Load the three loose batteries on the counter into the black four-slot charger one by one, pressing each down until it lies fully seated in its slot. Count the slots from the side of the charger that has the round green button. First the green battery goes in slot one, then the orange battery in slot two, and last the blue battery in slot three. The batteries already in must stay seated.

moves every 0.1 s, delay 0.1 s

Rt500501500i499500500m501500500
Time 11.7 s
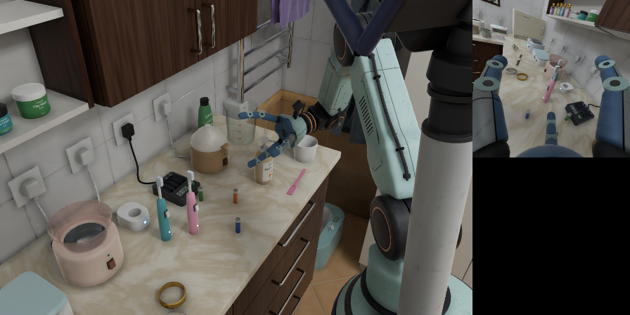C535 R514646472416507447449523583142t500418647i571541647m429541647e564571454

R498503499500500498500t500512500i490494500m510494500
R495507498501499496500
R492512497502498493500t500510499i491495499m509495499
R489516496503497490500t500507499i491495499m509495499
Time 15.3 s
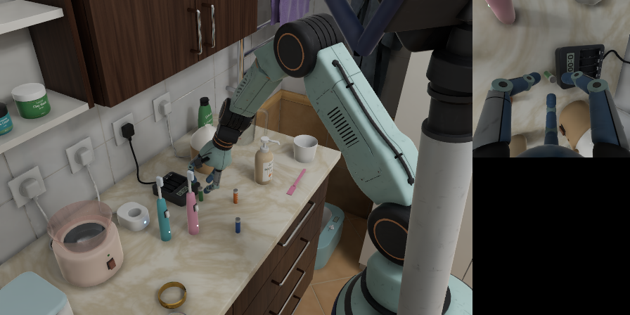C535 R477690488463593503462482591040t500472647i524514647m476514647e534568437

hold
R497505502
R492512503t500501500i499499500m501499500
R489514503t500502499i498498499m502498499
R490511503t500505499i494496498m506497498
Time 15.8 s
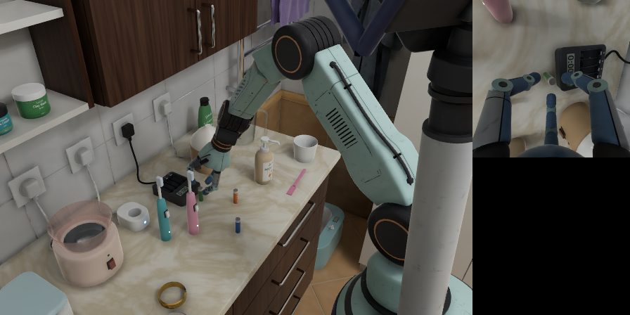C535 R475693489463593503462482591040t500472647i524514647m476514647e532570438

R494506501t500502499i498499499m502499499
R498502500t500503499i496498499m504498499
Rt500500501i500500501m500500501
Rt500502500i497498499m503498499
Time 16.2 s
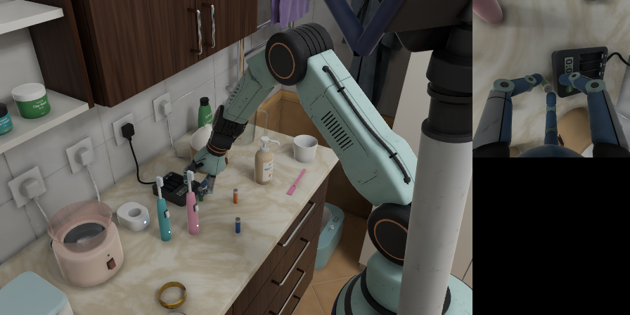C535 R472696489463593503462482591031t500476645i520511645m480511645e530573439

Rt500509501i493496501m507496501
Rt500501500i498499500m502499500
Rt500503499i496498499m504498499
Rt500504501i497498501m503498501
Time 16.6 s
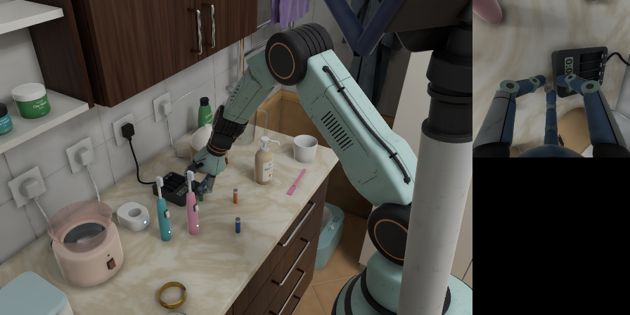C535 R472696490463593503462482591022t500480646i516509646m484509646e530573439

Rt500504499i497498499m503498499
Rt500503501i498499501m502499501
Rt500502499i498499499m502499499
Rt500504498i496498498m504497498
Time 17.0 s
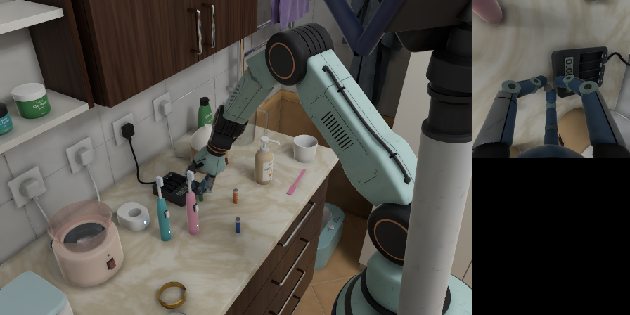C535 R472696489463593503462482591016t500483646i513507646m487508646e530573439

Rt500504498m505497498
Ri497498499
hold
Rm503496498
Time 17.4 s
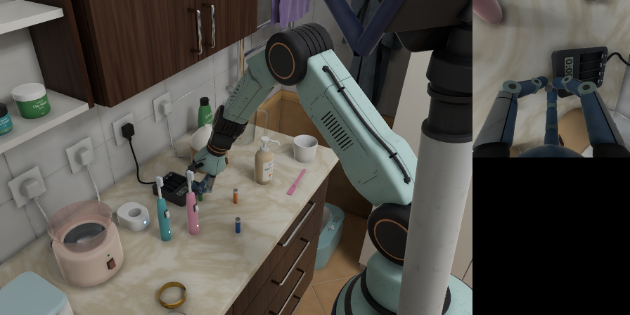C535 R472696489463593503462482591011t500485646i509505644m489508646e530573439

hold
R500499500
R500496500
R503489500500503500500
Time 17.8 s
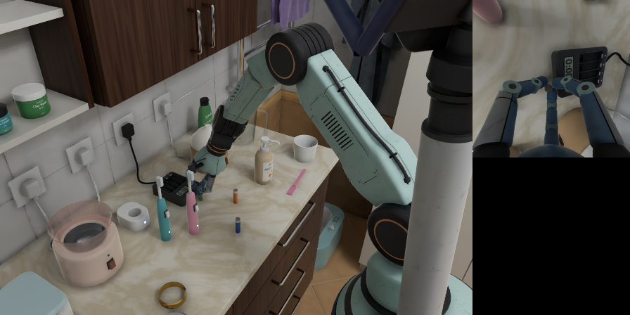C535 R472696490463593503462482591010t500485646i509505644m489508646e530573439

R509481500500508501500
R515484502500511501500
R519495504499514500500
R521502506499516499500
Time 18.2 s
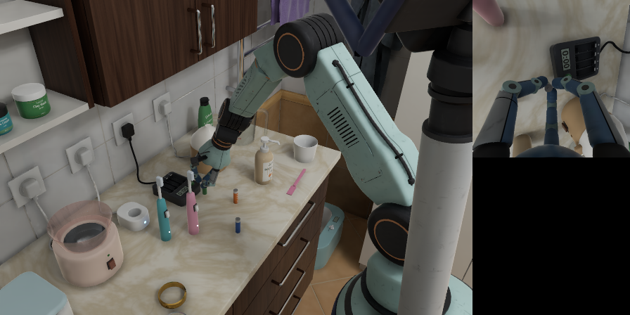C535 R477690490463592508474481595010t500485646i509505644m489508646e533568436

R521502507500516499500
R521501509501515500500m502495498
R520501511500515500500
R515506512500513500500
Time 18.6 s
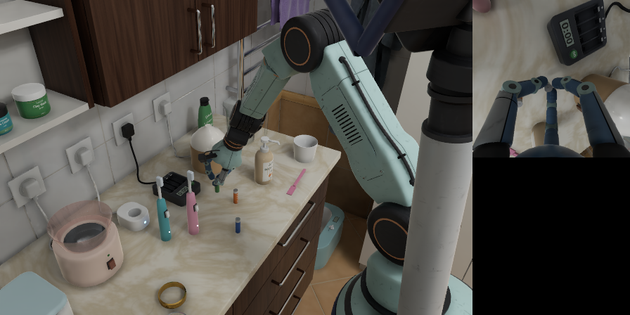C535 R486690494466593517497481598010t500485646i509505644m488508646e537565436

R508513511501508499500
R503515507500504499500
R500510502
R499505500
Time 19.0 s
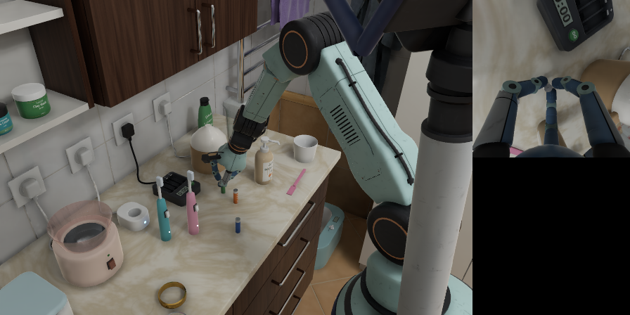C535 R490695498469593520508482598010t500485646i509505644m488507646e536567439

R499503500500500499500
R496502502499500498500
R492501504498500496500
R489501505496499495500
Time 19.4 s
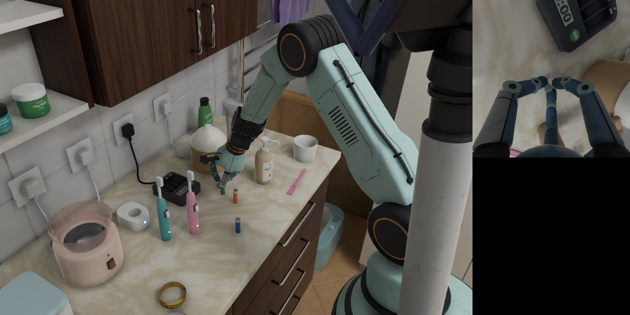C535 R488696498471594519508483598010t500485646i509505644m488507645e535569439

R488503507496499494500
R488505508495500492500
R488506508495501492500
R489508507495500492500
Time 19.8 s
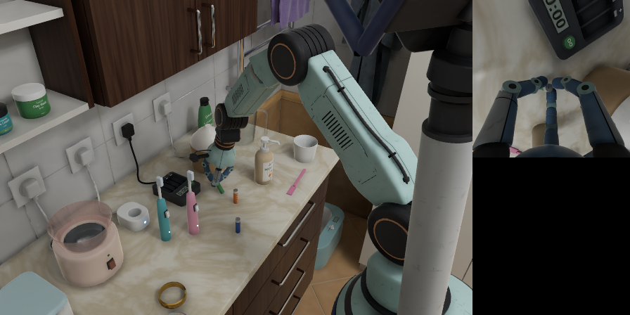C535 R484698501481597512506489599010t500485646i509505644m488507645e531574442

R490510506495500492500
R492510505496500493500
R494510504497500494500m502496499
R495508503497500495500t500501500m501498500
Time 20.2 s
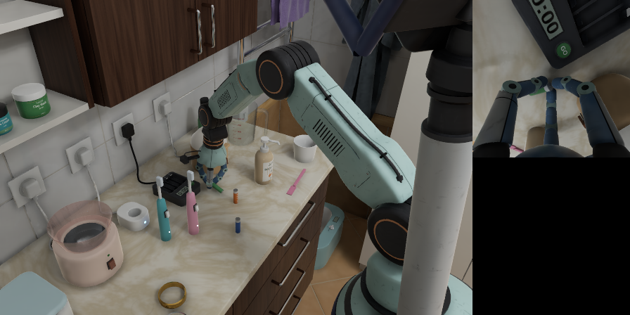C535 R480702504492600505505495600010t500484646i509505644m488507645e526583445

R497507501497500496500t500499500m500500499
Rt500498500i502501500m498501499
R500499500t500496499i504502500m496502499
R501494500500505500500t500491500i511506501m491505501
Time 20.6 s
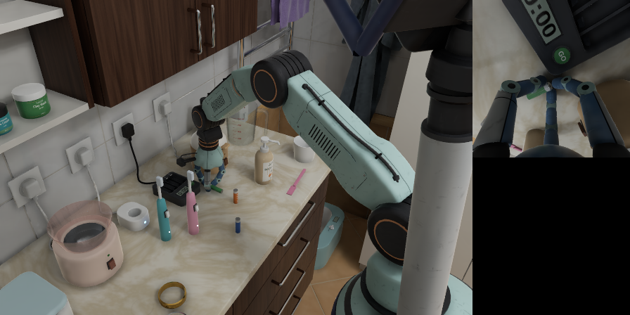C535 R479704504497600502505498600013t500483646i510505644m487508645e523589447

R504490499500512500500i511506502
R507491499500516501500t500495501i509505502m494503501
R508494498499516501500
R507497498499516500500i503502501
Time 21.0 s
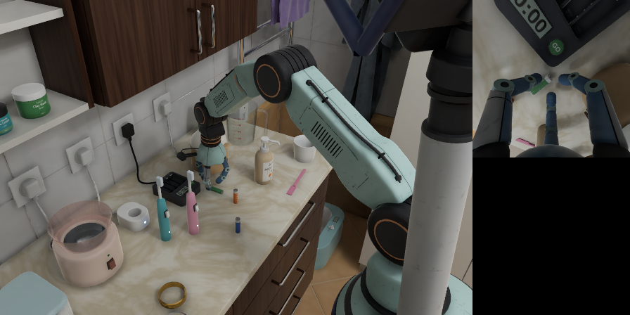C535 R482701504497600502523499597033t500474646i520511646m479512646e525586446

R507499498499517500500m499501500
R507499498499517500500
R507499498499517500500
R505499499500512500500
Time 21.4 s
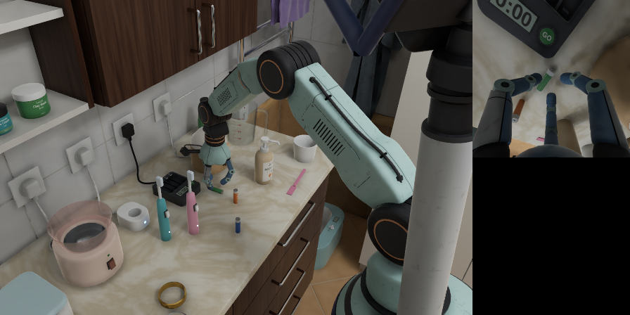C535 R485700503497600502547500588036t500474647i522513647m478513646e526584446

R502499500500505500500
hold
hold
R501507499500498500500
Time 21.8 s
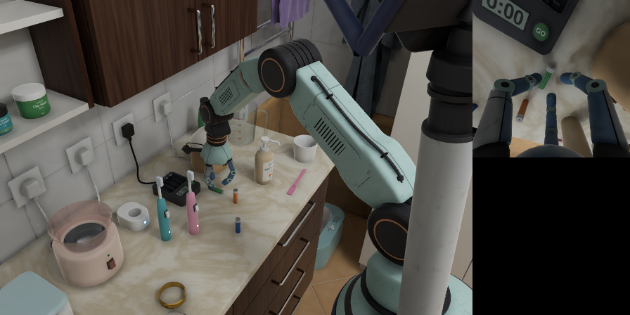C535 R485700503497600502554500584036t500474647i522513647m478513646e527583446

R501514498500496500500
R501514498500496500500
R501509499500497500500
R501504499500498500500
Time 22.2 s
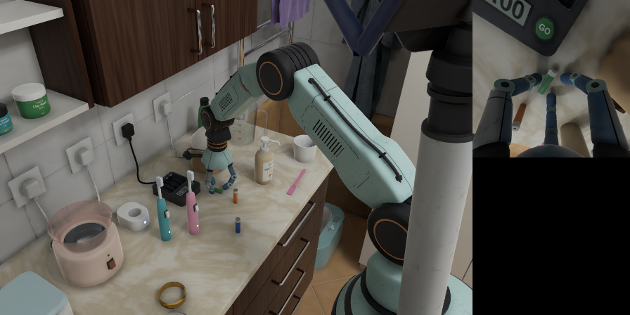C535 R486705502497600502550500587036t500474647i522513647m478513646e526585446

hold
R500501500m499500501
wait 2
R500500500
R499499500t500505500i495498500m503498501
hold
R500499500t500505500i495498500m504497500
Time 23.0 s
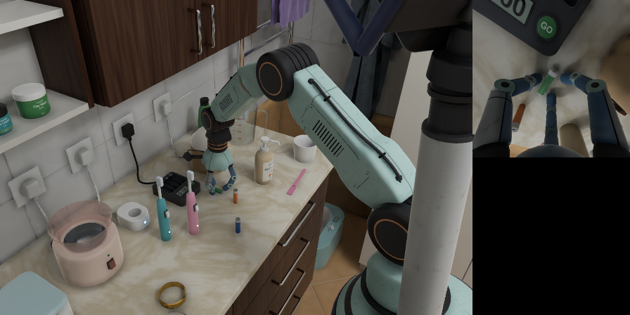C535 R486705502497600502549500587034t500475647i522512647m478513647e526585447

Rt500505500i495497500m505497500
Rt500505500i496497500m505497500
Rt500505500i496497500m505497500
Rt500505500i495497500m506497500
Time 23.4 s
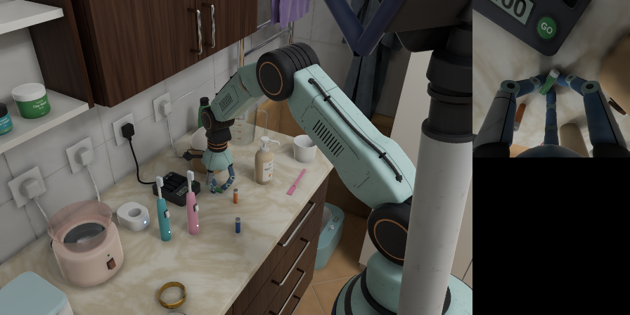C535 R486705502497600502549500587021t500482647i516509647m484510647e526585447

Rt500500499i495497500m506497500
Rt500499499i495497499m506496499
Ri494496499m507495499
Ri494496499m506495499
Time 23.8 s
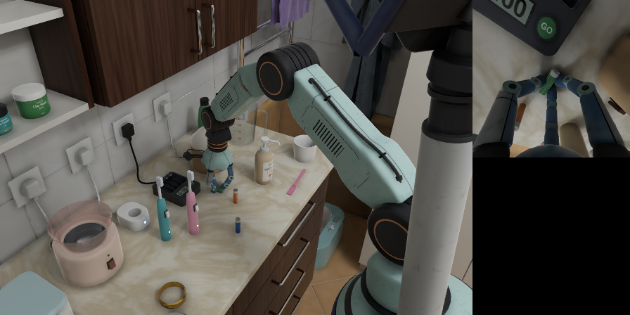C535 R486704502497600502549500587015t500482647i512507647m489508648e526585447

Rm506495499
Ri495496500
Rt500504498i496497497m505496496
Rt500508497i492495495m509494494
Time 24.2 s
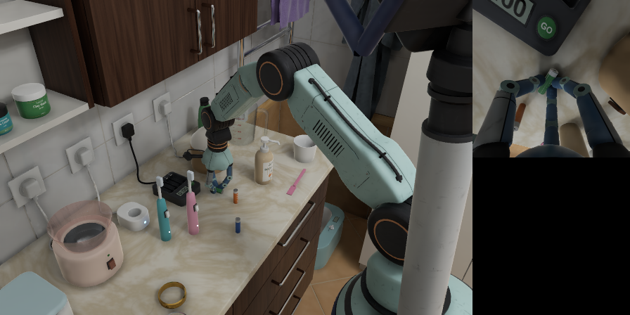C535 R486704502497600502549500587009t500480647i507505648m493505648e526585447

Rt500511495i489493491m512492491
R500499500i490493493
R499490500
R496480501t500510496
